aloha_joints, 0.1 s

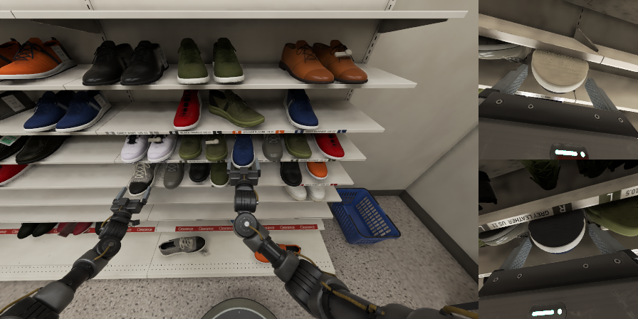R joints 22 -7 -47 89 49 -20 -6, 660 -18 889, 100 1 0, -1 100 0, 110. L joints 8 39 -26 69 23 12 47, 624 508 733, 100 3 1, -3 100 0, 110. Torso joints 672. Base. Head 0 42. Camera 134 0 1375, 74 0 -67, 0 -100 0
[0.134, 0.679, -0.456, 1.207, 0.409, 0.215, 0.822, 1.00, 0.377, -0.123, -0.825, 1.545, 0.856, -0.353, -0.105, 1.00, 0.672, 0.000, 0.000, 0.000, -0.002, 0.733]

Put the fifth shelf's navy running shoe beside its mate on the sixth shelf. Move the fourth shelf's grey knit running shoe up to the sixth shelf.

[0.129, 0.702, -0.496, 1.224, 0.445, 0.197, 0.729, 1.00, 0.378, -0.109, -0.856, 1.563, 0.887, -0.369, -0.220, 1.00, 0.672, 0.000, 0.000, 0.000, 0.000, 0.733]
